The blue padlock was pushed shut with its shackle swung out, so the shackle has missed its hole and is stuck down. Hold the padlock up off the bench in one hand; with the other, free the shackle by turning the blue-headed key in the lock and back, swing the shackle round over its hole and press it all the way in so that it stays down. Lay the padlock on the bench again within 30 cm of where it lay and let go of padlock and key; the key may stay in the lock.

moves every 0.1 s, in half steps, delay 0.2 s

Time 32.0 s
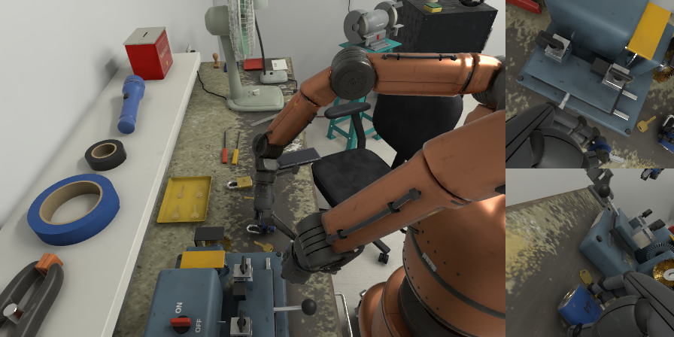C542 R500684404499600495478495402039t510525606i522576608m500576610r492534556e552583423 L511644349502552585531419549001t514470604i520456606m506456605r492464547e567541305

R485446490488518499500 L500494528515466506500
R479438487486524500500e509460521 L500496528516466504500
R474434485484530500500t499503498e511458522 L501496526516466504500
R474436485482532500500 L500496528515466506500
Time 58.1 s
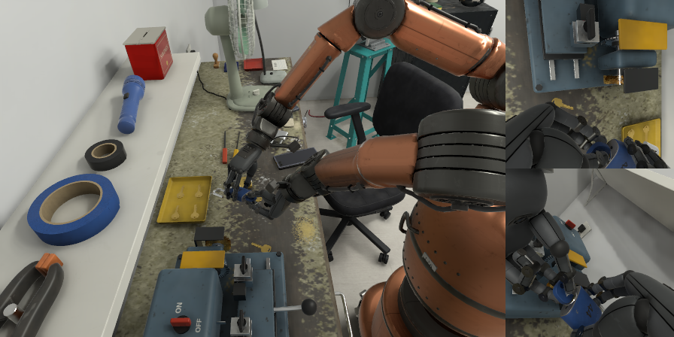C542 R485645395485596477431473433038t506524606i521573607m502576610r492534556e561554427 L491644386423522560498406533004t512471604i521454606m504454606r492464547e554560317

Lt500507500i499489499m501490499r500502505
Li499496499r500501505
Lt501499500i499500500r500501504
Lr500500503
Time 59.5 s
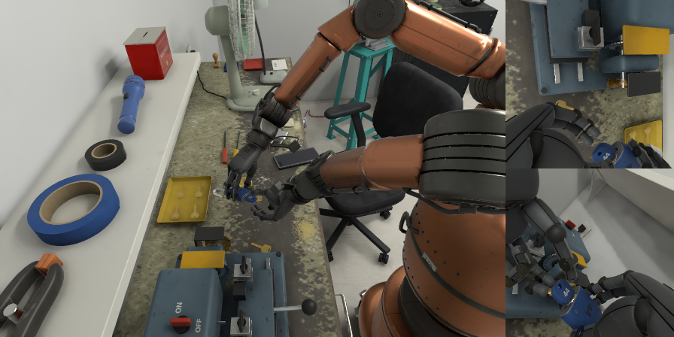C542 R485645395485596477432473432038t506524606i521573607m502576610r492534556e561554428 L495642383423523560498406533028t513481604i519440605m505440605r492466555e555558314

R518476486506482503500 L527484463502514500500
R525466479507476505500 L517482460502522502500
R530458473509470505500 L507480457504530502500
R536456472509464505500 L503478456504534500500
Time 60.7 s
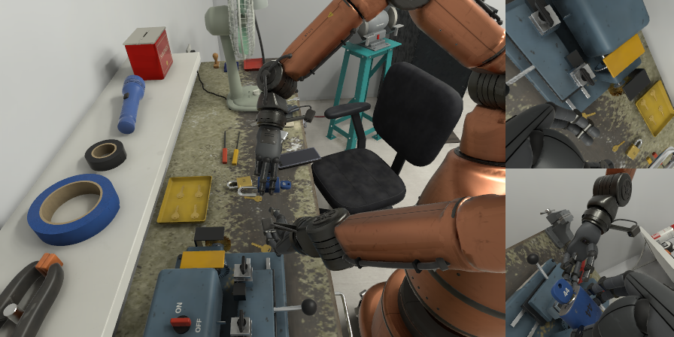C542 R504621380487598486493485401038t507524606i521574607m502576610r492534556e570537418 L502630357474515595519404521028t513481604i519440605m505440605r492466555e569550285

R536460468511464505500 L502480450504538500500
R533466464511464505500 L502482448504538502500
R527480459511464507500 L503484446506538503500
R524490455513464508500 L503484444506538501500
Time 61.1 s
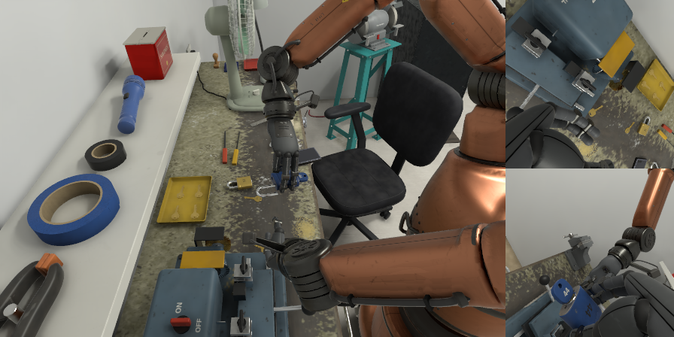C542 R511613373486599490520493402038t507524606i521574607m502576610r492534556e574532413 L503626346501513599525404512028t513481604i519440605m505440605r492466555e570552281

R522500452513464508500 L505484444504536500500
R520504450513466508500 L505484444504536502500
R520504450513466508500e501504442 L505484444504538502500
R520506450513466508500e505504428 L505484446504538500500
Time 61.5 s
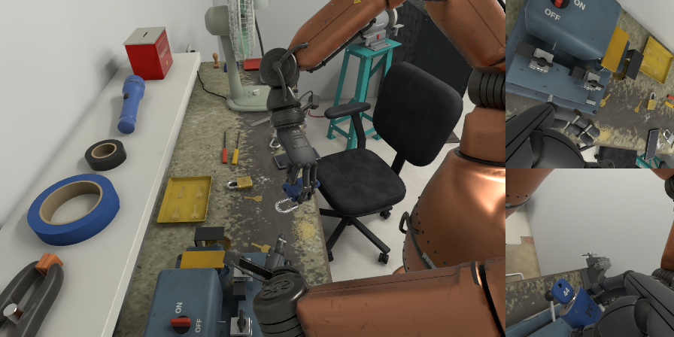C542 R515613363482598496545504411038t507524606i521574607m502576610r492534556e574532405 L504622333528510596528404502028t513481604i519440605m505440605r492466555e568559279

R521506448513466508500e509506425 L505484446506538501500
R520506450513466508500e511508427 L506484450506536503500
R520504454513468508500e512510433 L511486461504532502500
R517502462511472505500e513510443 L515488476502528500500
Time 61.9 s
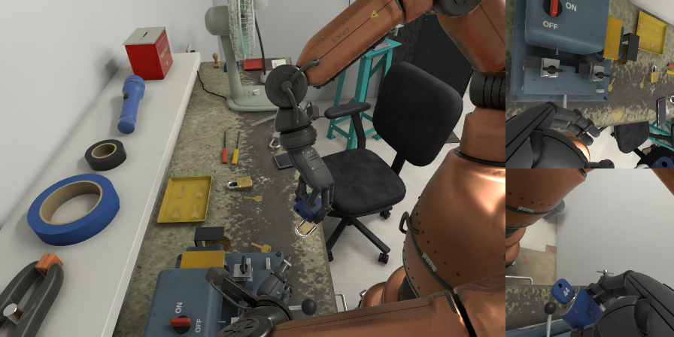C542 R519614353477597501566516427038t507524606i521574607m502576610r492534556e576533389 L506619321553507585528405491028t513481604i519440605m505440605r492466555e563568282

R513502473507480505500e511508459 L519492494502518500500
R508502483504488502500e507506475 L521496511502510500500
R505500493502494502500 L518498514
L512500514500502500500
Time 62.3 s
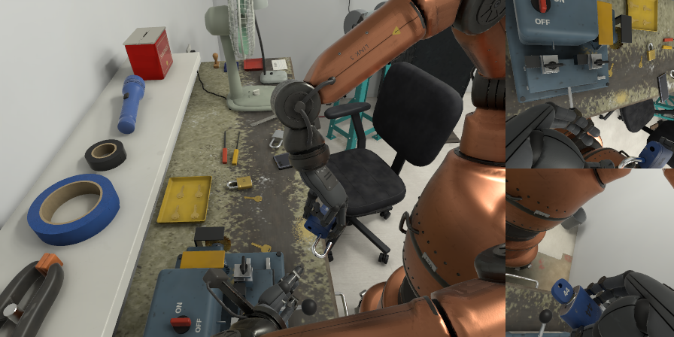C542 R522615346474596503576522439038t507524606i521574607m502576610r492534556e578535380 L510617319564506576527405485028t513481604i519440605m505440605r492466555e561570283

R502498500500500500500 L507500507
hold
hold
hold
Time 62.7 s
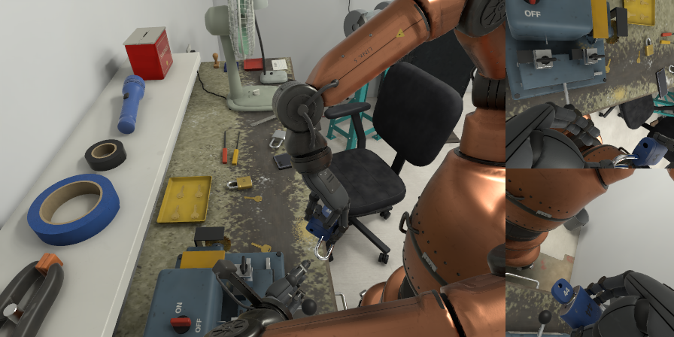C542 R522615346473596503577523440038t507524606i521574607m502576610r492534556e578535379 L511618320565506576527405485028t513481604i519440605m505440605r492466555e562568282

L509500505503498504500
L519500510505496509500
L527500513505494511500
R502496500 L528502518505496511500
L524502519
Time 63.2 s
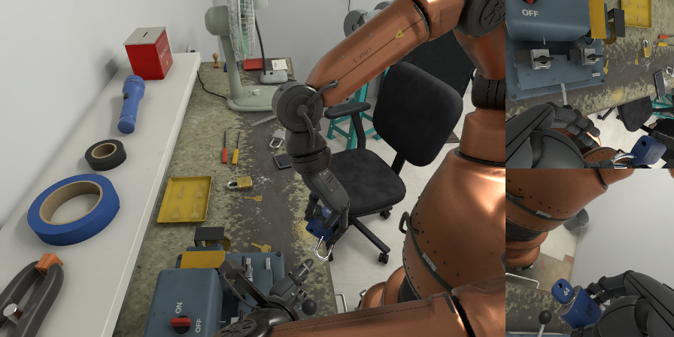C542 R522615346474596503577523440038t507524606i521574607m502576610r492534556e578535379 L514618322563507577531406483028t513481604i519440605m505440605r492466555e566564279

L518500520
L512500516500498502500
L509500511
L505500507
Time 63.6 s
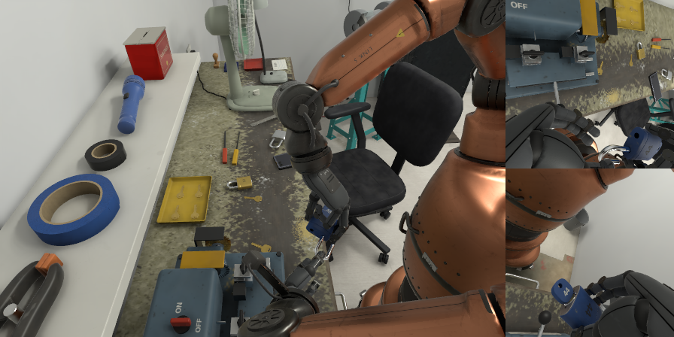C542 R522615346474596503577523440038t507524606i521574607m502576610r492534556e578535379 L518618326562508578535408482028t513481604i519440605m505440605r492466555e569560277

hold
hold
hold
Lt500496500i500503500m500504500
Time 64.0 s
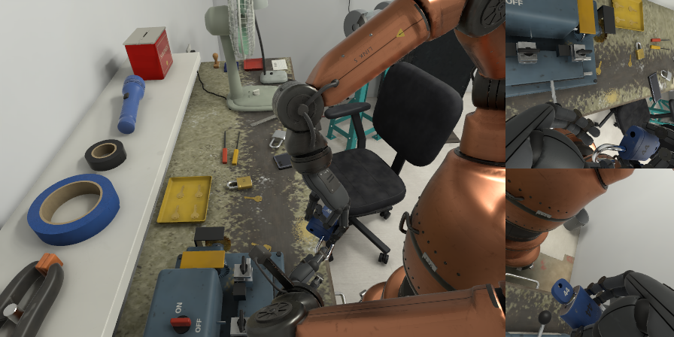C542 R522615346474596503577523440038t507524606i521574607m502576610r492534556e578535379 L519619327561509578536408482028t513481604i519440605m505440605r492466555e569559277

hold
Lt500496500i500503500m500504500
Lt500496500i500503500m500504500
Li500503500m501504500
Lt500497500i500503500m501504500
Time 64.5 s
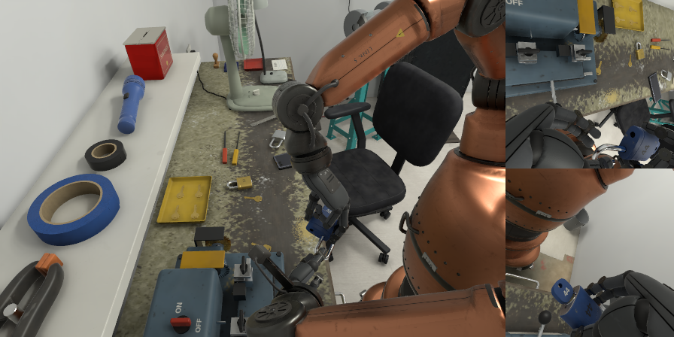C542 R522615346474596503577523440038t507524606i521574607m502576610r492534556e578535379 L519619327561509578536408482020t513477604i519443605m505444605r492466555e569559277

Lt500497500i500503500m500504500
Lt500497500i500503500m500504500
Lt500497500i500503500m500505500
Lt500496500i500504500m500505500
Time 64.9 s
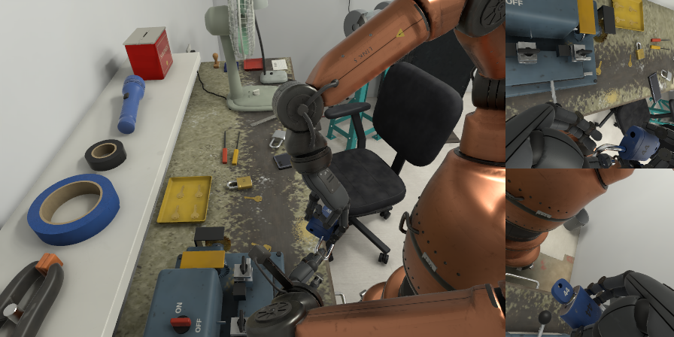C542 R522615346474596503577523440038t507524606i521574607m502576610r492534556e578535379 L519619327561509578536408482013t513473604i519447605m505449605r492466555e569559277

Lm500505500
Lt499496500i500504500m500505500
Lt500501500i500504500m499500500
Lm500499500
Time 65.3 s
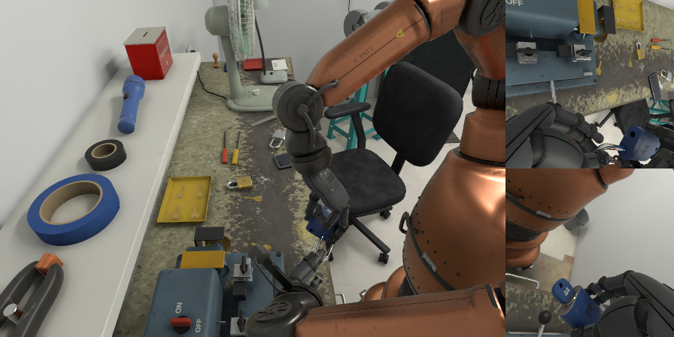C542 R522615346474596503577523440038t507524606i521574607m502576610r492534556e578535379 L519619327561509578536408482005t513470605i519451605m506454606r492466555e569559277

Li500504500
Li500504501
Lt500496499i500501500m500502499
Lt501489497i499503498m499505498r500500499
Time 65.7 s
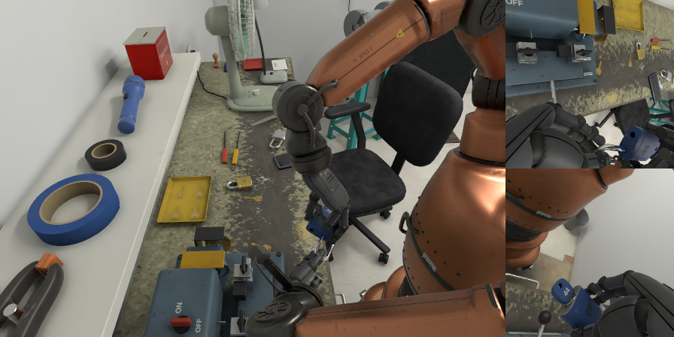C542 R522615346474596503577523440038t507524606i521574607m502576610r492534556e578535379 L519619327561509578536408482005t513472605i520455606m506453606r492466555e569559277

Lt501483494i499505496m499508496r500500497
Lt502483494i498507496m499508496
Li498508497
Lr500500498
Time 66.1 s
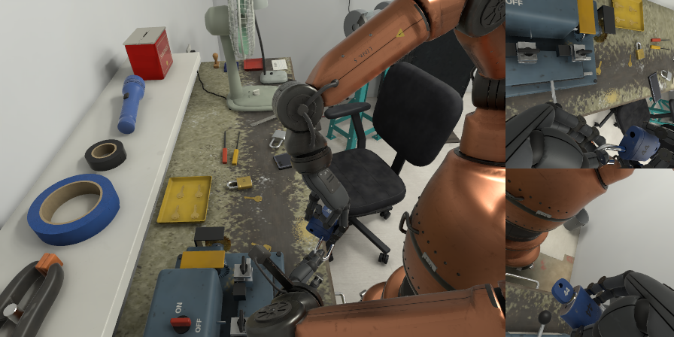C542 R522615346473596503577523440038t507524606i521574607m502576610r492534556e578535379 L519619327561509578536408482001t513469604i520455605m505455605r492466553e569559277

Lr500500498
Lr500500498
hold
Lr500500498
R500498500498500498500 L500498498503502506500
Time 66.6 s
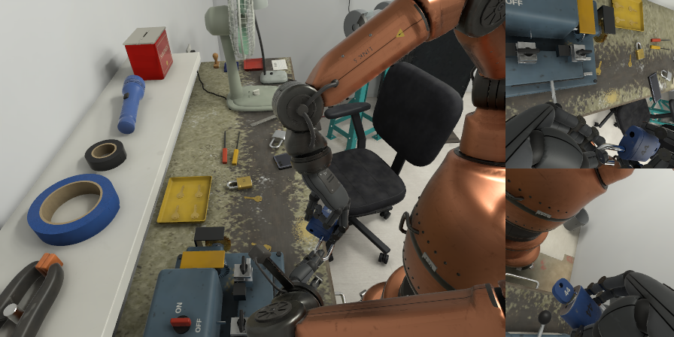C542 R522615346474596503577523440038t507524606i521574607m502576610r492534556e578535379 L519619327561509578536408482001t513469604i519455605m504455605r492466550e569559277

R500498502497500496500 L500498498508502513500
R500498502497500494500 L500500500513500522500t501485494r500499498
R500498502497500494500 L500500500517500526500
R500500502495500493500 L500498500518502531500
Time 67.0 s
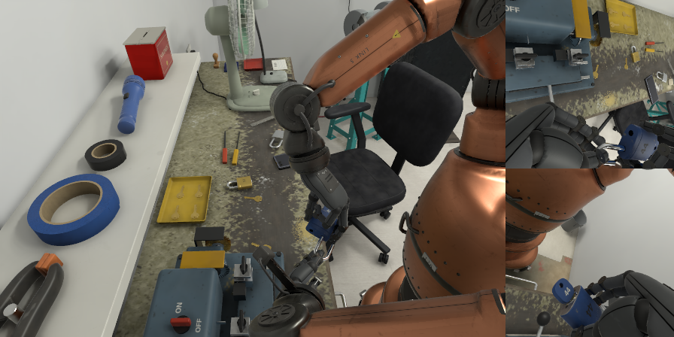C542 R522615346476597502577520439038t507524606i521574607m502576610r492534556e577536380 L519619327561510579544413477001t513469604i519454605m504456604r492466548e571559275

R500500502495498491500 L500500500518502531500
R500498502495498491500 L500500500518500531500i499509496r500499500
R498500502495500491500 L500500500518500531500
R500500502493500491500 L500500500518500531500
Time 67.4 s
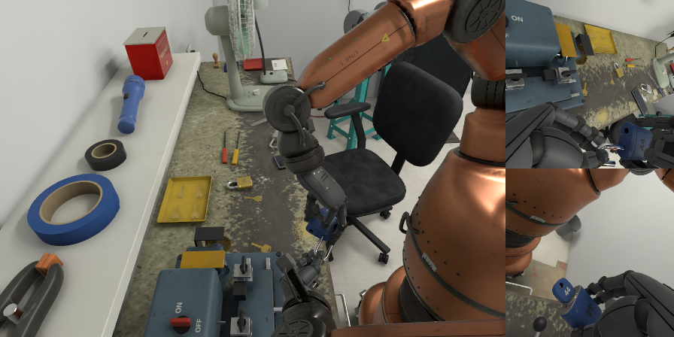C542 R522616346482598498578513439038t507524606i521574607m502576610r492534556e574538381 L519619327559513580562429466001t513469604i519454605m504456604r492465547e575561269

R500498502495500493500 L500500500518502531500e518530470
R498498502495500493500 L500500500518502531500
R500500500495498491500 L500500500519500529500
R500500502495498493500 L500500500515500524500
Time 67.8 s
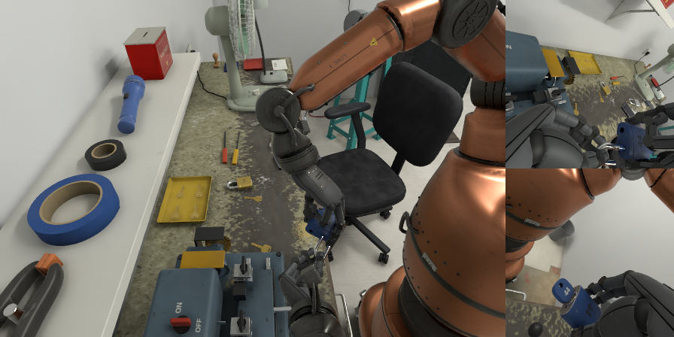C542 R521616346488599494579506439038t507524606i521574607m502576610r492534556e572541382 L518619327557516581575450457001t513469604i521455605m504456604r492464547e578567263

R500498502497500496500 L498500500510500517500
L500498500505500509500
hold
hold
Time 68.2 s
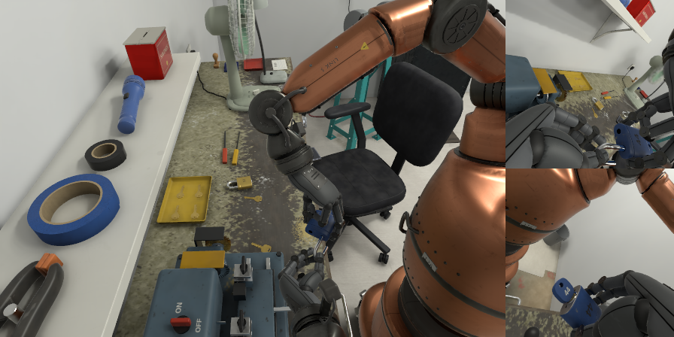C542 R521616346492599492579502439038t507524606i521574607m502576610r492534556e570543383 L518619328554516582581464453001t513469604i521455605m504456604r492464547e580571260

Lt500485494i497509496m500505497
L500500500500500502500
R500498500498500498500 L500500500503502506500
R500498502497500496500 L500500500508502513500
R500498502497500494500 L500500500515500522500
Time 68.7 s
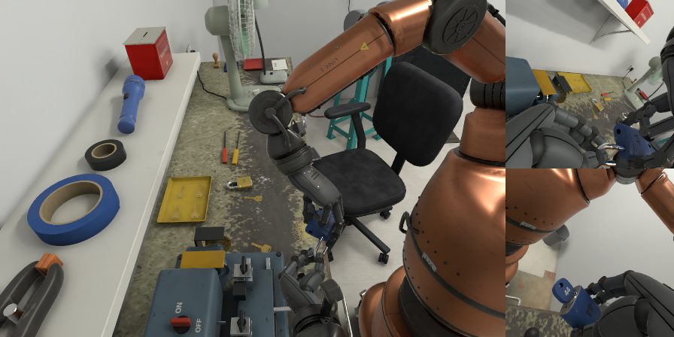C542 R521616346492599492579501439038t507524606i521574607m502576610r492534556e570543383 L518619328554517582582467453001t513469604i519455605m505456604r492464547e580572260

R500498502495498491500 L502500500518500531500
R500500502495498491500 L502500498518502532500
R500500502493500491500 L500500498518502532500
R500500502493500491500 L500500500520502533500
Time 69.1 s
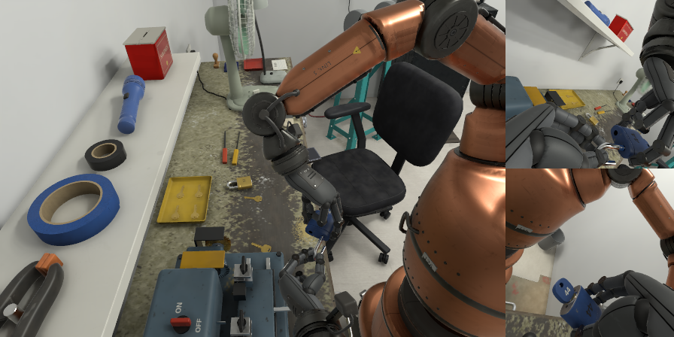C542 R521617346498599489579495440038t507524606i521574607m502576610r492534556e567546384 L518619328551517584586489450001t513469604i519454605m505456604r492464547e583580257

R500498502495500491500 L500500500520502533500
R498498502495500491500 L500500500520500533500
R498498502495500491500 L500500500520500533500
R500500502493500491500 L500500500520502533500
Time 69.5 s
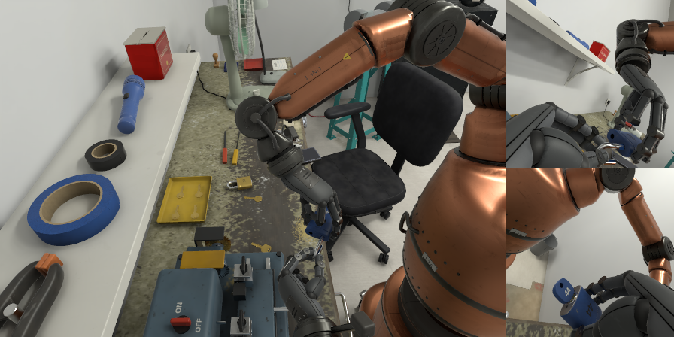C542 R521617346504599485579487440038t506524606i521574607m502576610r492534556e565549385 L518619328548517586584518450001t513469604i519454605m505456604r492464547e584591255

R500500502493500491500 L500500500518502531500
R500498502495498493500 L500500502515500524500
R500498502497500496500 L500500500510500517500
R502498500498500498500 L500498500505502511500
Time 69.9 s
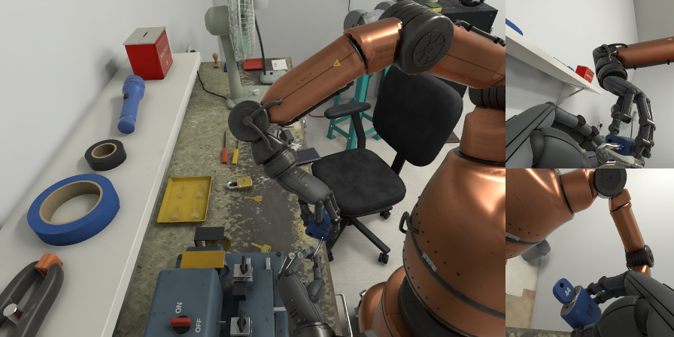C542 R521617346510598481578480441038t506524606i521574607m502576611r492534556e562553386 L517619328545515588578543453001t513469604i519454605m505456604r492464547e584601256

hold
Lt499485494i498511495m500505498
hold
R500496502
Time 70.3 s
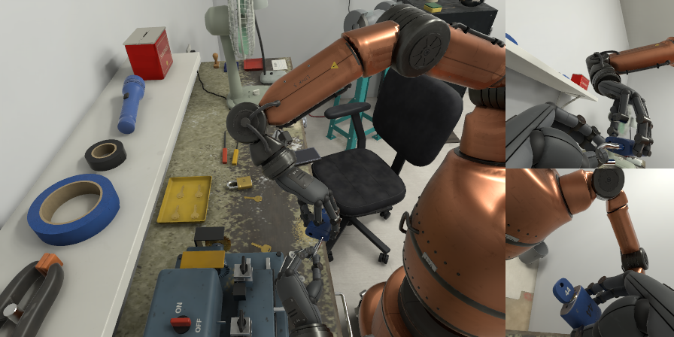C542 R521618346511597480578479441038t507524606i521574607m502576610r492534556e562553386 L517619328545516588575547454001t513469604i519454605m505456604r492464547e584603257

R500496502498500498500 L502498500503500504500
R500498502497500496500 L502498500509500511500
R500498502497500496500 L500498498512500520500
R500498502495500493500 L500498500515502528500
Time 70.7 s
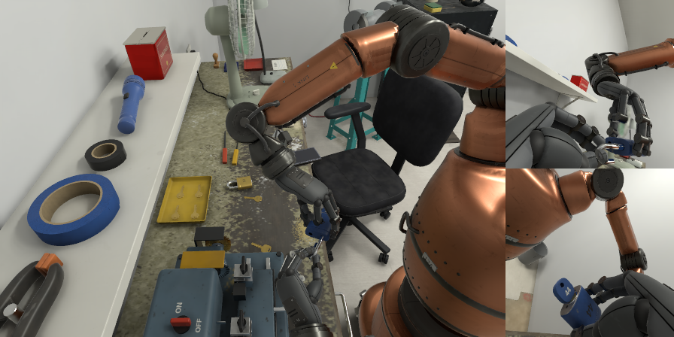C542 R521618346513597479577477441038t506524606i521574607m502576610r492534556e562554387 L517619328544514589572553456001t512469604i519455605m505456605r492464547e584605257

R500500502495500491500 L500498500516502530500
R500500502495500491500 L500496500518500531500
R500498502495500491500 L502496500518500531500
R500498502495500491500 L502498498519502529500
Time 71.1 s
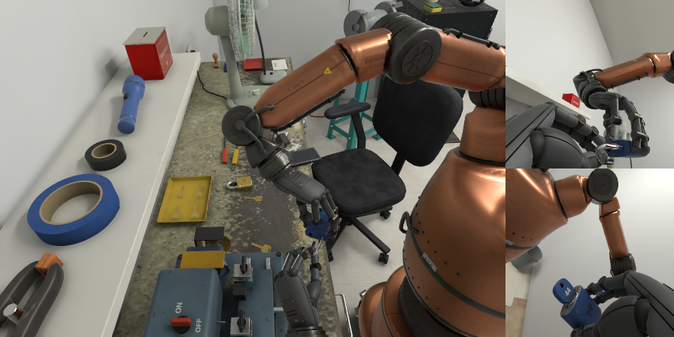C542 R521618346518596477576471442038t506524606i521574607m502576610r492534556e560558387 L517619328541513590560571462001t512469604i519455605m505456605r492464547e582612261

R500500502495498491500 L500498500519502529500
R498500502495498493500 L500498500516502530500
R500500502493500493500 L500498500516502530500
R502500502493500491500 L502498500517502528500
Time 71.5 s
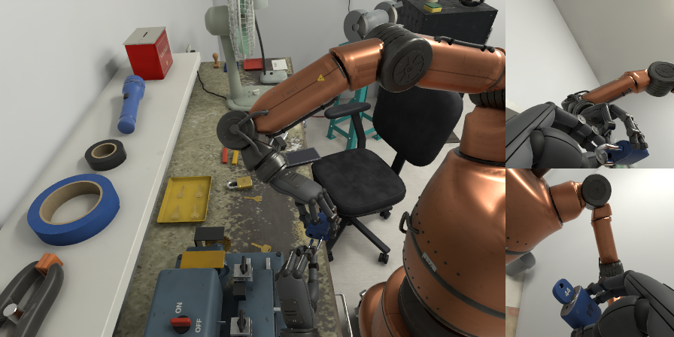C542 R521618346524593474575465444038t506524606i521574607m502576610r492534556e558562388 L517618328540510591542586472001t512468604i519455605m505456605r492464547e578618266

R500498502495500493500 L502498500515500524500t501486495i498510496
R500498500499500496500 L500498498512500518500
R500496500498500498500 L502498500505502511500
L502500500
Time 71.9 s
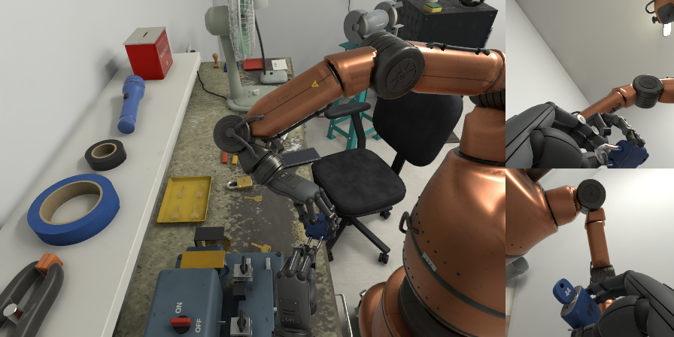C542 R521619346528591471573460445038t506524606i521574607m502576611r492534556e556565389 L517618328538507592526595482001t511469604i519455605m505456605r492464547e575621272

R502498502 L502500500500500500500
hold
hold
hold
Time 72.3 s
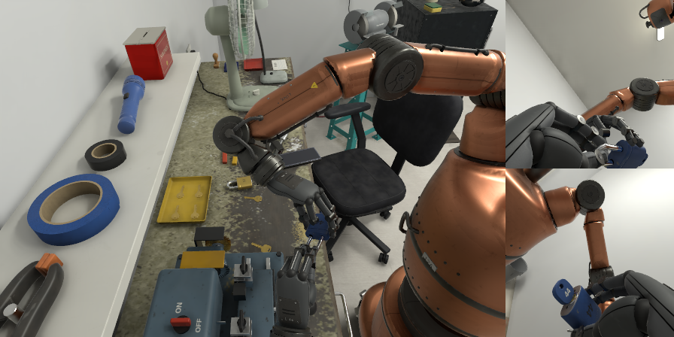C542 R521619346529591470573459445038t506524606i521574607m502576611r492534556e556566389 L517618328539507592525595483001t511469604i519455605m505456605r492464547e575621272

L500498500500500502500
L500498500502500502500t502485494
L500498500503500504500
L500498500503500508500
L500498500503500510500
L502500500505500509500
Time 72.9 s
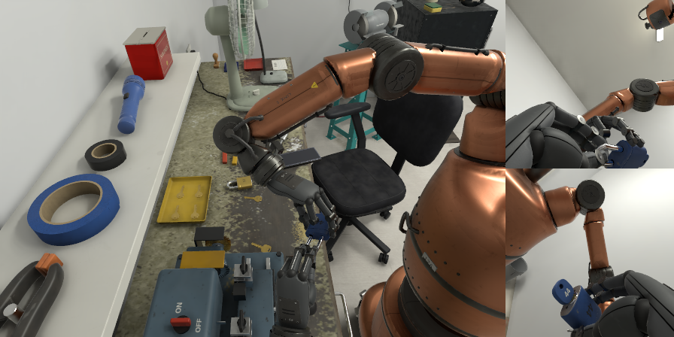C542 R521619346528591470573459445038t506524606i521574607m502576611r492534556e556566389 L517618328539506592522596484001t512469604i519454605m505456605r492464547e574622273

L502500498
hold
hold
hold
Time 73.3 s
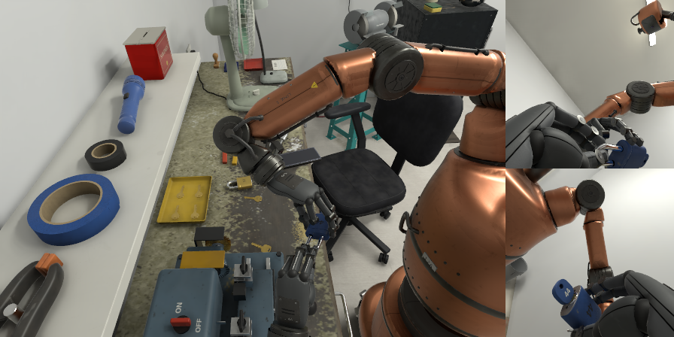C542 R521619346528591470573459445038t506524606i521574607m502576611r492534556e556566389 L517618328538506592518598487001t512468604i519454605m505456605r492464547e573622275

Lt501493498i499505498m500503499
Lt500499500i500501500m500501500
Lt500502500i500498500m500498500
Lt500504500i500496500m500496500
Lt500509500i500489500m500487500r500501502
Lt500509500m500488500r500501504
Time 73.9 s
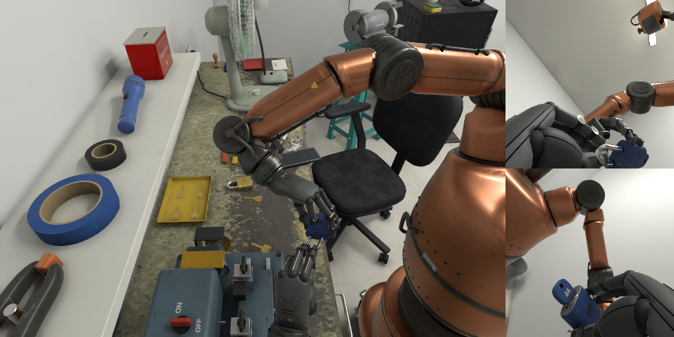C542 R521619346529591470573459445038t506524606i521574607m502576610r492534556e556566389 L517618328538506592518598487004t512471604i519453605m505455605r492464547e573622275

Lt500505500i501493500m500492500r500501504
Lr500501505
Lt501500500r500501504
Lr500501504
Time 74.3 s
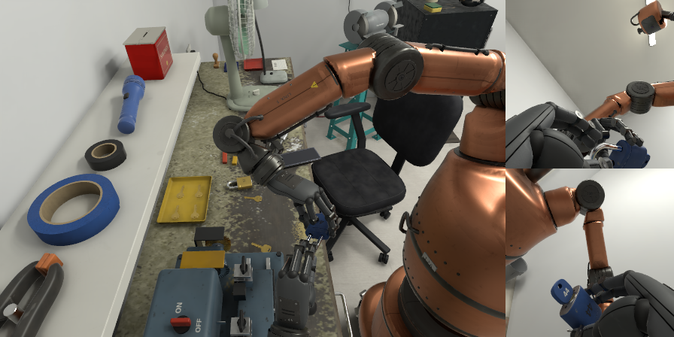C542 R521619346529591470573459445038t507524606i521574607m502576610r492534556e556565389 L517618328538506592518598487023t512478604i519443605m505443605r492466551e573622275

Lr500500502
hold
hold
L499498494
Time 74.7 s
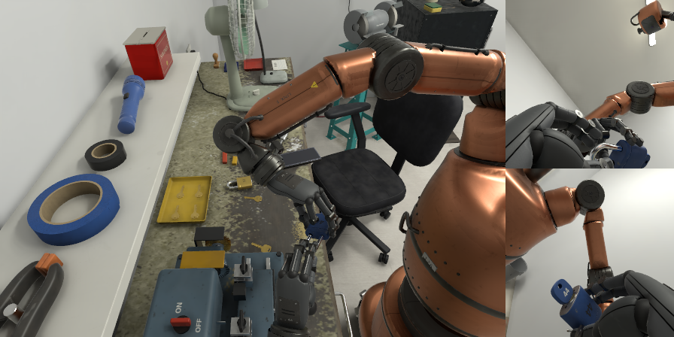C542 R521619346529591470573459445038t507524606i521574607m502576610r492534556e556565389 L517618328538506592518598487023t513479604i520443605m505443605r492466555e573622275

L496498487
L492500485499498496500
L490502485497496490500
L491502491496496485500
L493504495496496485500
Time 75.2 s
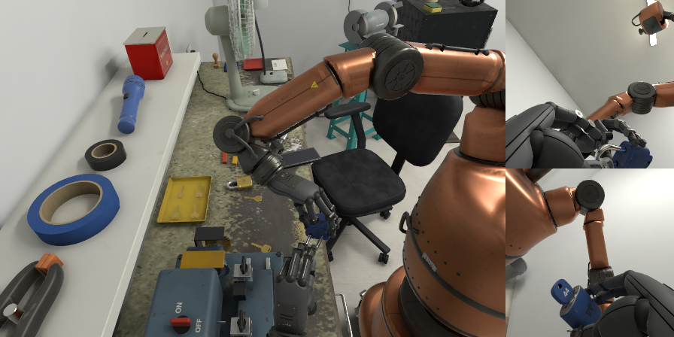C542 R521619346529591470573459445038t507524606i521574607m502576610r492534556e556565389 L515618326537506593520597486023t513479604i520443605m505443605r492466555e573621274

L496502500497496490500
hold
hold
hold
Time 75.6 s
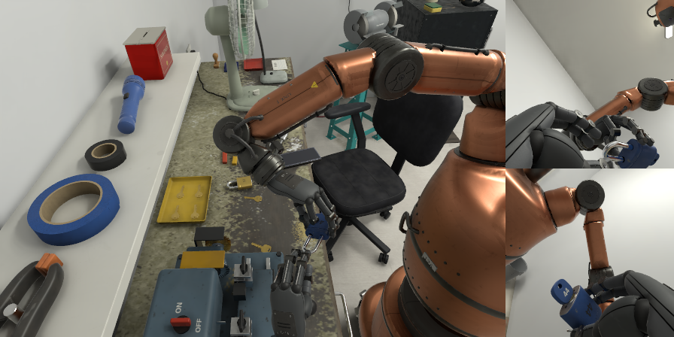C542 R521619346529591470573459445038t507524606i521574607m502576610r492534556e556565389 L514618325535505593529594484023t513479604i520443605m505443605r492466555e574621273

Lt500495500i500505500m500505500
hold
Li500505500m500505500
Lt500496500i500505500m500505500
Lt500496500i500505500m500505500
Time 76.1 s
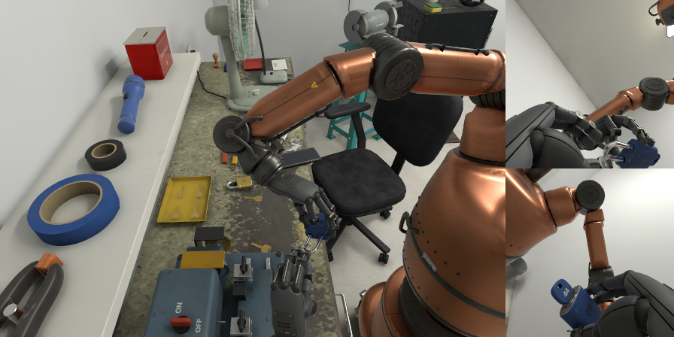C542 R521619346529591470573459445038t507524606i521574607m502576610r492534556e556565389 L514618325535505593529594484015t513475604i520447605m505447605r492466555e574621273

Lt500496500i500505500m500505500
Lt500496500i500506500m500505500
Lt500496500i500505500m500505500
Lt500496500i500505500m500505500
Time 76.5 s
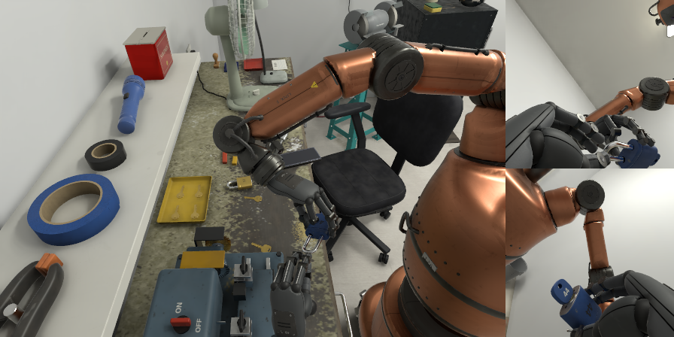C542 R521619346529591470573459445038t507524606i521574607m502576610r492534556e556565389 L514618325535505593529594484005t513471604i520452606m505453606r492466555e574621273

Lt500496500
Lt500496500
Lt500495498i499504498m500503498
Lt501484493i497509496m499508495r500500498
